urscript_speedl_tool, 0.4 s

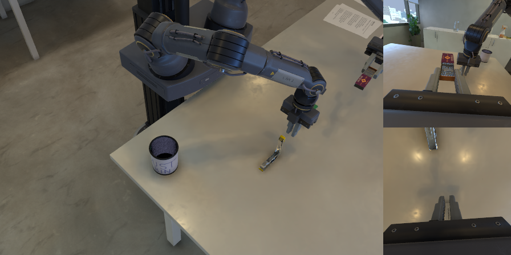R 337 1097 826, -7 99 -8, 71 0 -70, 10. L 571 924 934, -62 18 -76, -77 -1 63, 29. Base. Camera 1923, 0 79 61, 100 0 0

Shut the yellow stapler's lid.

speedl(in_tool([0.001, -0.001, -0.001, 0.00, -0.08, 0.00]), a=5) # right
rq_move(255) # right
speedl(in_tool([0.000, 0.000, 0.000, 0.00, 0.00, 0.00]), a=5) # left
rq_move(203) # left
set_base([0.000, 0.000, 0.000])
